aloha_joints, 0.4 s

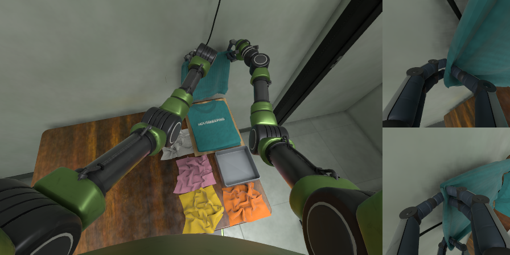R joints 6 39 59 80 -30 103, 892 -200 415, 72 30 -62, -57 -25 -78, 3, tips 0 -11 144, 12 8 146, -12 9 146. L joints -25 50 48 -16 -75 61, 844 10 403, 82 41 -40, -25 -37 -89, 2, tips 0 15 143, 12 -4 147, -12 -4 148. Torso joints 769. Base. Head 0 60. Camera 104 -2 1008, 49 0 -87, 0 -100 0
[-0.435, 0.871, 0.840, -0.281, -1.305, 1.057, 0.02, 0.000, 0.015, 0.143, 0.012, -0.004, 0.147, -0.012, -0.004, 0.148, 0.105, 0.677, 1.031, 1.389, -0.517, 1.790, 0.02, 0.000, -0.011, 0.144, 0.012, 0.008, 0.146, -0.012, 0.009, 0.146, 0.769, 0.000, 0.000, 0.000, -0.001, 1.049]

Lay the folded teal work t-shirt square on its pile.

[-0.439, 0.878, 0.785, -0.287, -1.260, 1.075, 0.00, 0.000, -0.012, 0.129, 0.012, 0.018, 0.134, -0.012, 0.021, 0.134, 0.110, 0.677, 0.989, 1.466, -0.515, 1.704, 0.00, 0.000, 0.016, 0.128, 0.012, -0.015, 0.134, -0.012, -0.012, 0.135, 0.769, 0.000, 0.000, -0.001, 0.002, 1.049]
